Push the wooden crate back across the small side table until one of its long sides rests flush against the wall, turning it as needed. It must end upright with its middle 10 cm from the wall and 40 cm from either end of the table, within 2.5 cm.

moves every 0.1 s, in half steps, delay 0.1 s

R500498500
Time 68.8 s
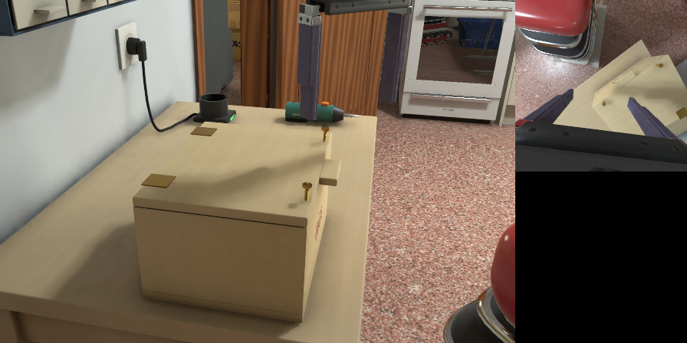C525 R531553419499600500415499448128

R504498494
R509496482503500501500
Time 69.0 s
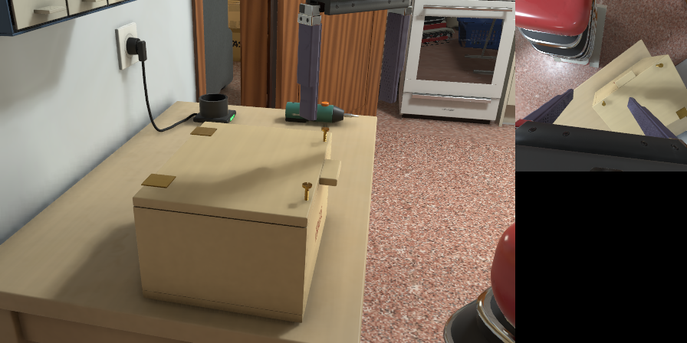C525 R531554418499600500415499448128

R518496463506498504500
R524496442510496507500
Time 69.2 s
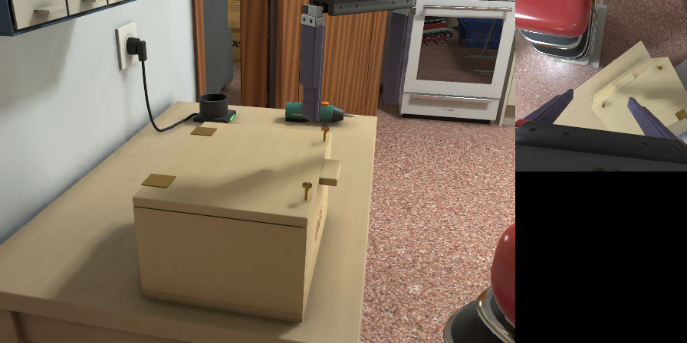C525 R533553415498600502415499447128

R526500424514494511500
R526504410519492513500
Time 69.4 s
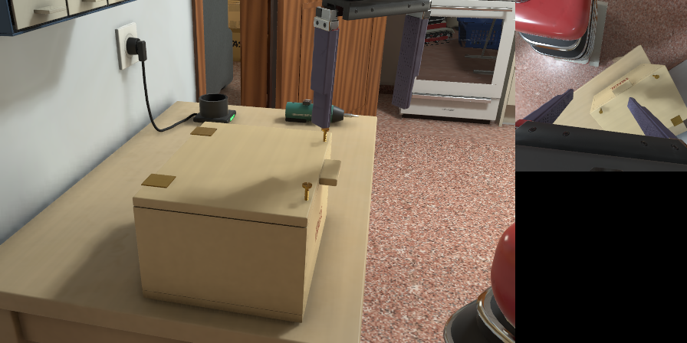C525 R535553408495600507416499445128

R522508406522490514500
R515512409523490516500
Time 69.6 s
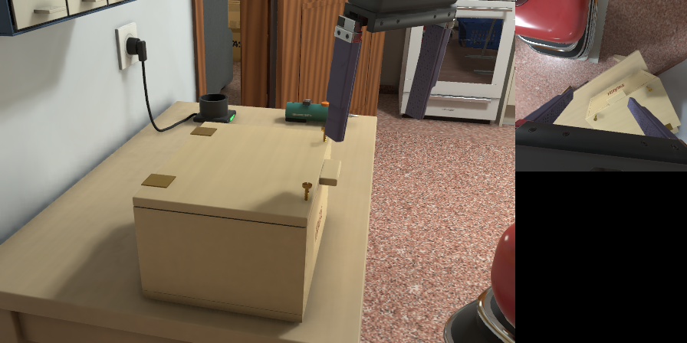C525 R538554398489598515418500443128

R507518411523490516500
R498526410523490516500
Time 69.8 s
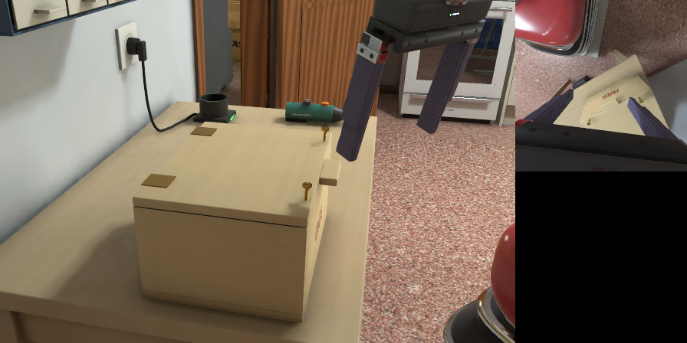C525 R539556389483596523420500440128

R485536412523490516500
R469550420521490517500
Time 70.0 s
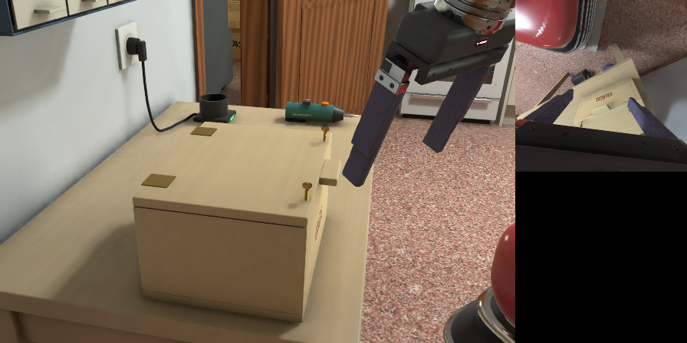C525 R538560380477592530422501437128

R453558434518490514500
R446560455514492511500
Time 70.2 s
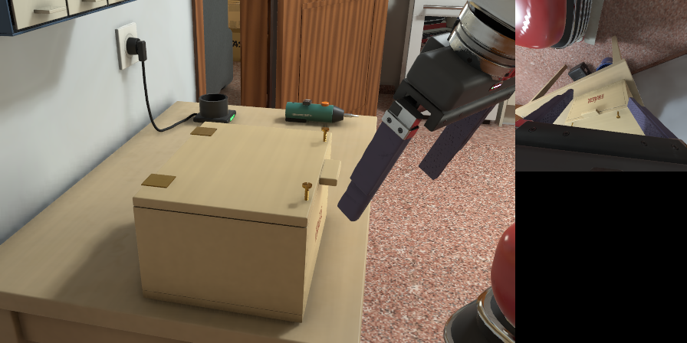C525 R534566373471589536424502435128

R446554474510496507500
R456540492504498505500
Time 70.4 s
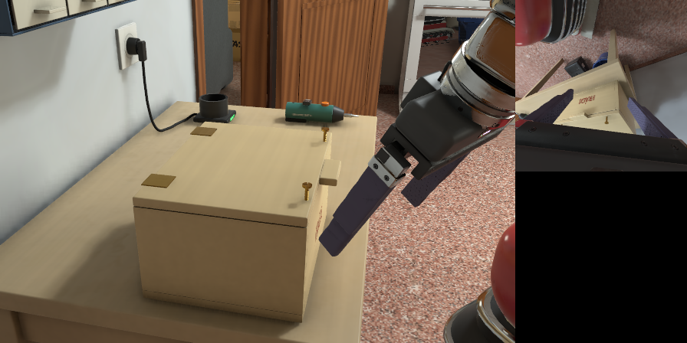C525 R528572369468586539425503434128

R471524500
R488510503
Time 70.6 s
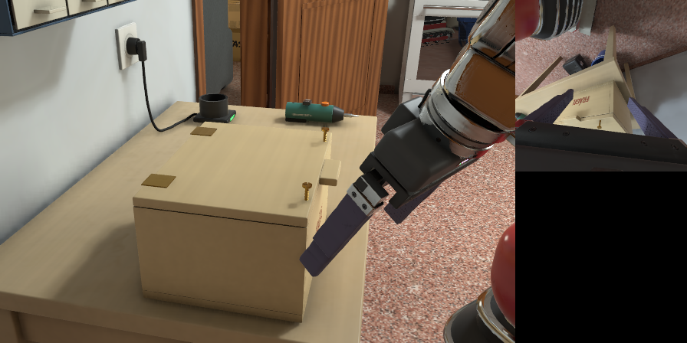C525 R525575369467586540425502433128

hold
R498498501
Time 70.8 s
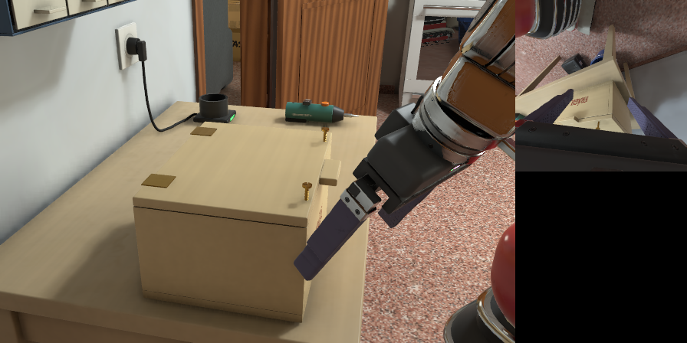C525 R524575369467586539425502433128

hold
R496500502
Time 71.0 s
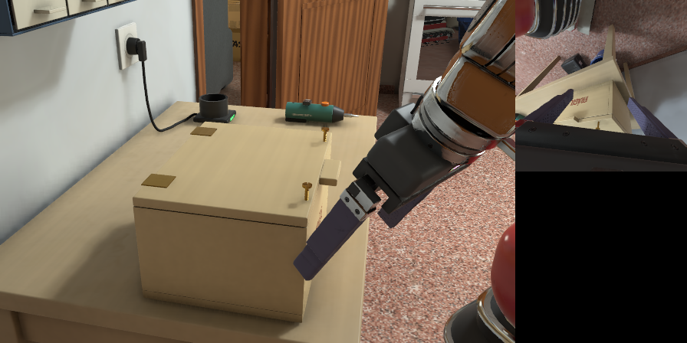C525 R524575369467586539425502433128

R492510506
R482522513
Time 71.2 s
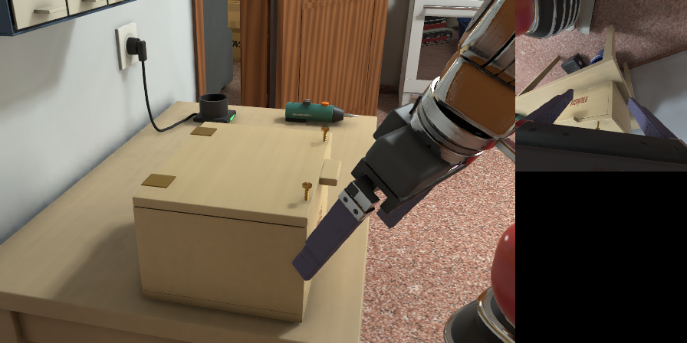C525 R524576370467586539425502433128

R470538521
R460548528
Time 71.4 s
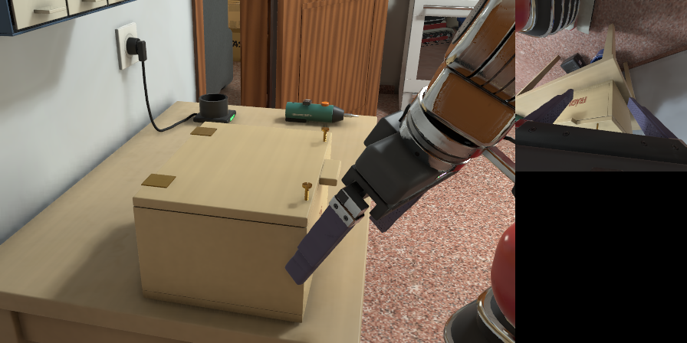C525 R521580372467586539425502433128

R456548534
R460540537
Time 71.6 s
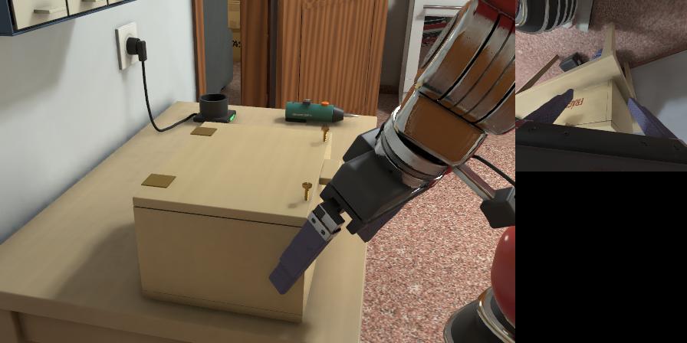C525 R516585375468586539425502434128

R465528534
R472516531
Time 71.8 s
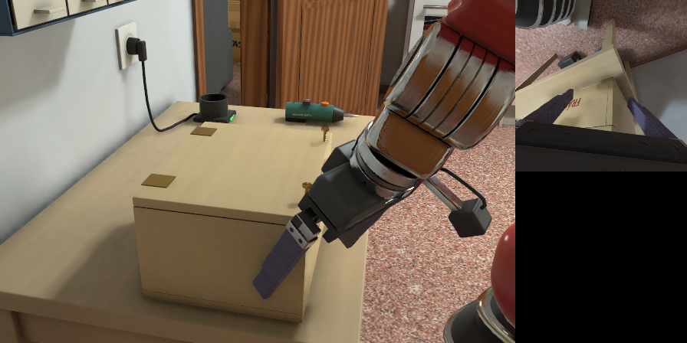C525 R512589379468586539425502433128

R480506527
R483500526
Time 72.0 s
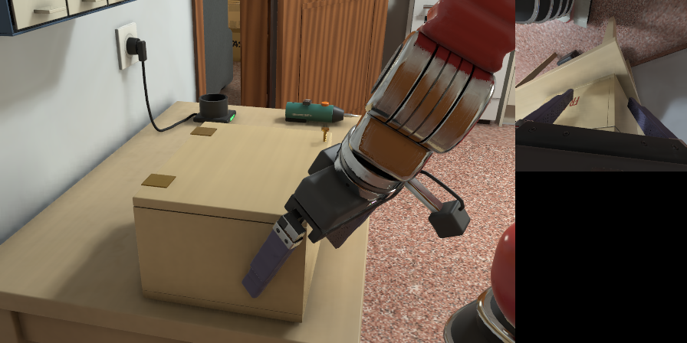C525 R510590382467586539425502433128

R482498524
R481498531
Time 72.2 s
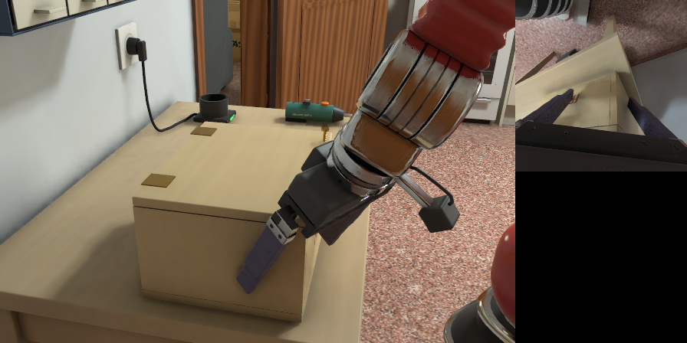C525 R509590384467586538426502433128

R477500535
R473500541
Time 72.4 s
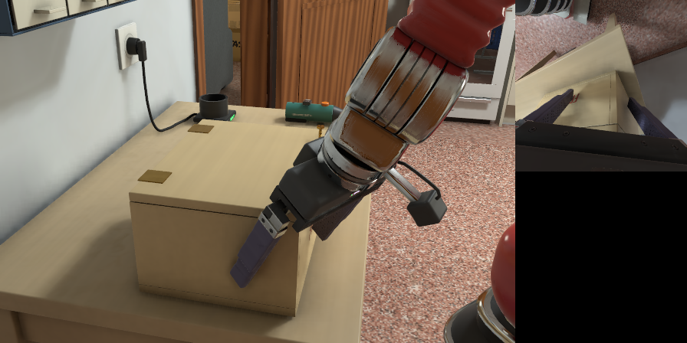C525 R506590387467586539426502433128

R465500552
R458500562
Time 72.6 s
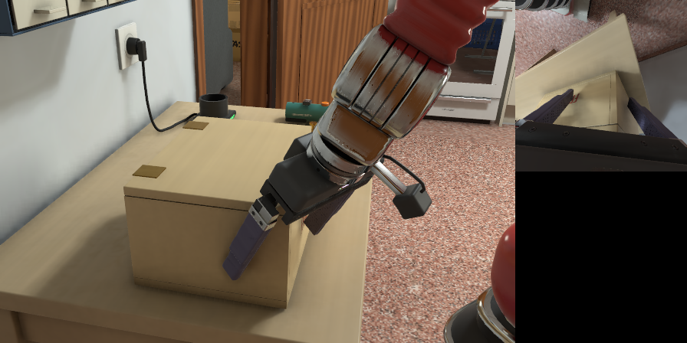C525 R503590391467586539426502433128

R454500568
R452500571
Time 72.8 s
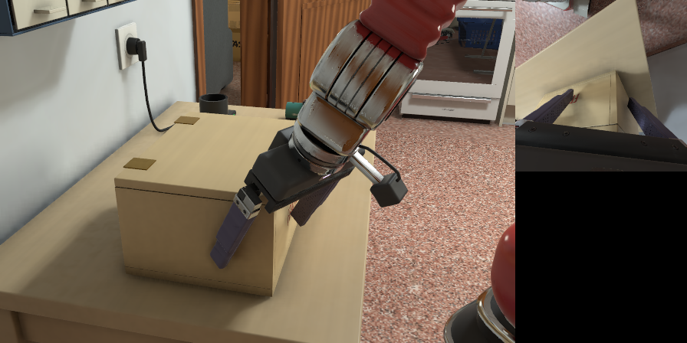C525 R499590398467586539426502433128

R451498574
R453498573
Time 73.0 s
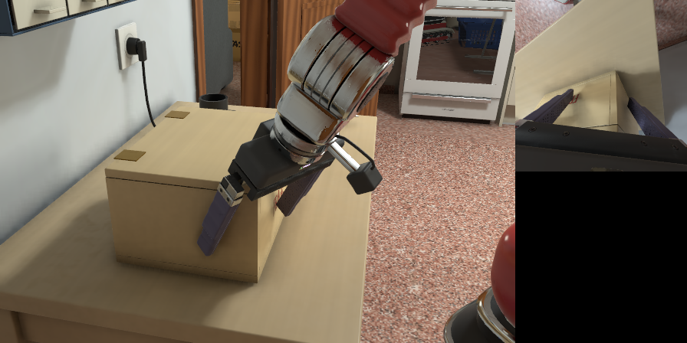C525 R494590405467586539426502433128

R454498570
R451498569
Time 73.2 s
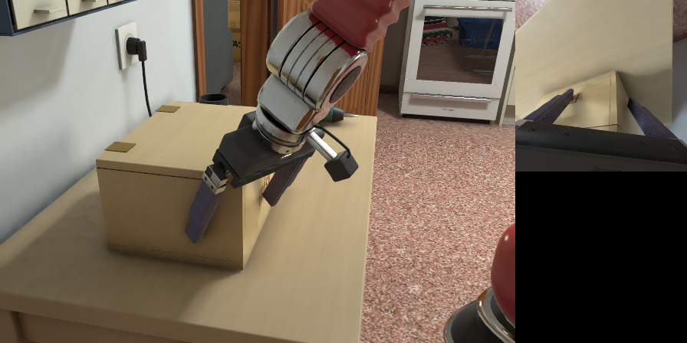C525 R489590412467586539426502433128

R451498569
R452498571
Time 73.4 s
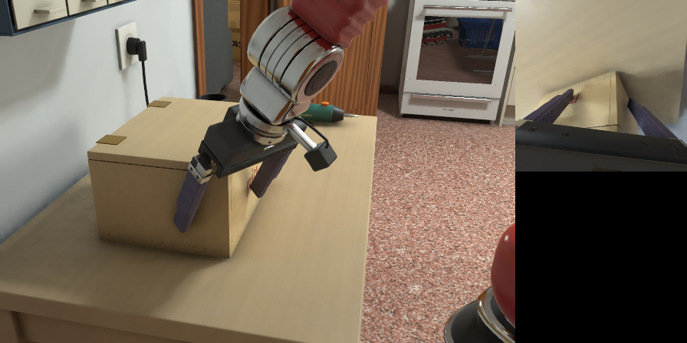C525 R484590418467586539426502433128

R452498571
R450498572
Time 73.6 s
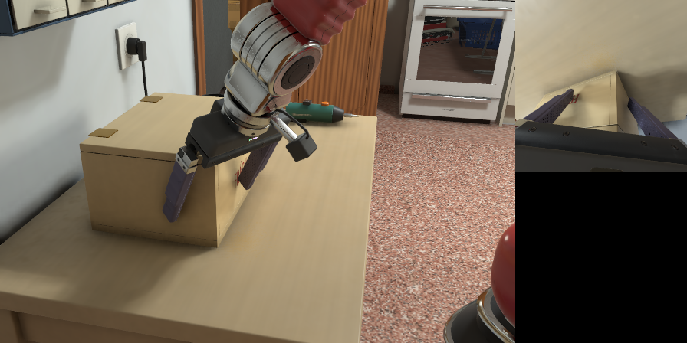C525 R479590425467586539426502433128

R452498571500500500500
R451498569
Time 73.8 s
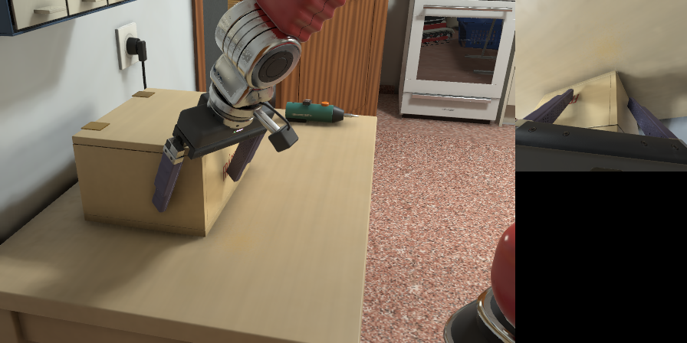C525 R475590432467586539426502433128

R450498572
R451498569
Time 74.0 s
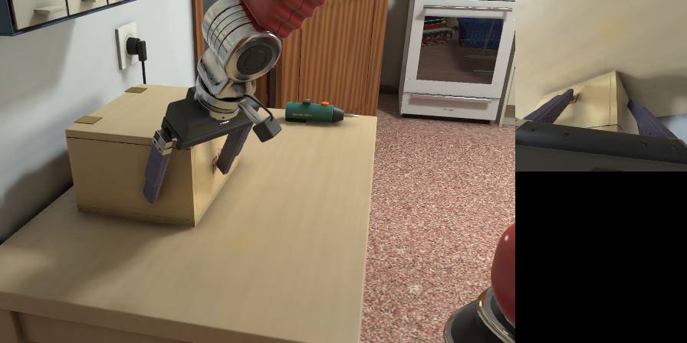C525 R470590439468586538426502433128

R454498566
R460498556
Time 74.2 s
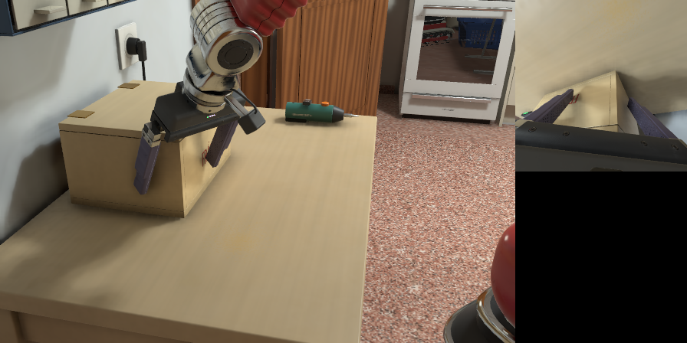C525 R465590446468586538426502433128

R467498547
R475498536
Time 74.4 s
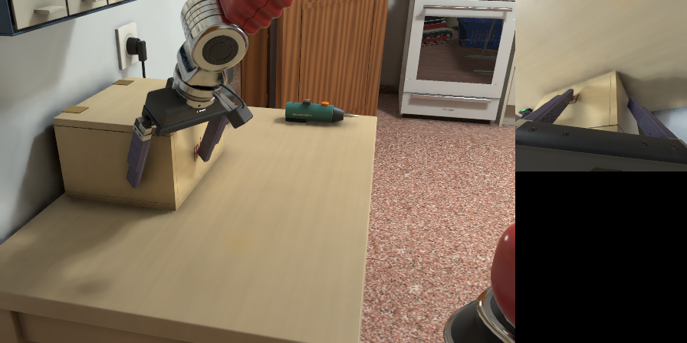C525 R462590450468586539426502433128

R480498529
R482498524
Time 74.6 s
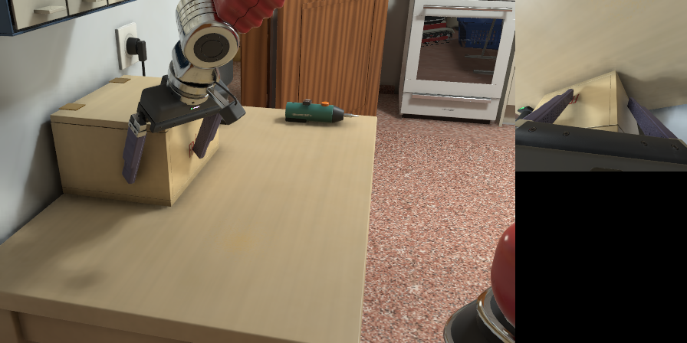C525 R460590453467586539426502433128

R485498520
R488498521
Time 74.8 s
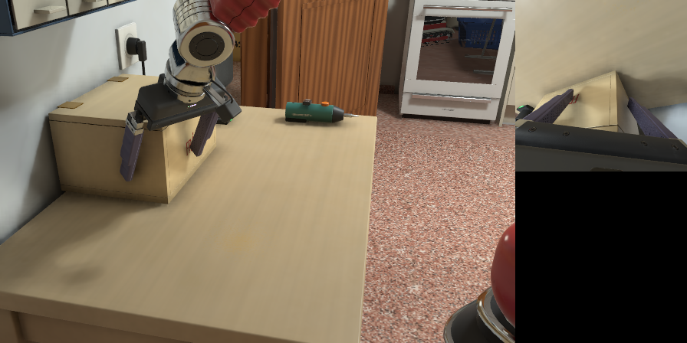C525 R459590455468586539426502433128

R491498522
R491498522
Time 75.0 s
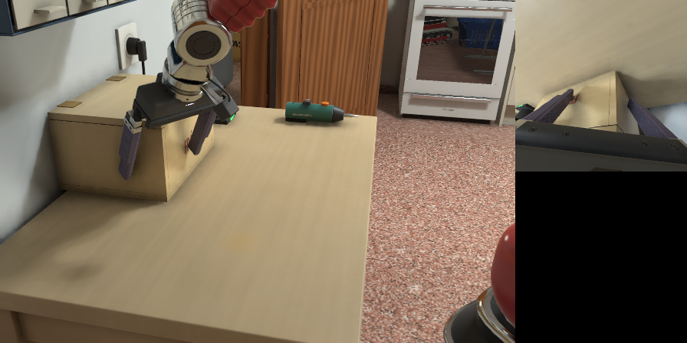C525 R458590456468587538426502433128

hold
hold
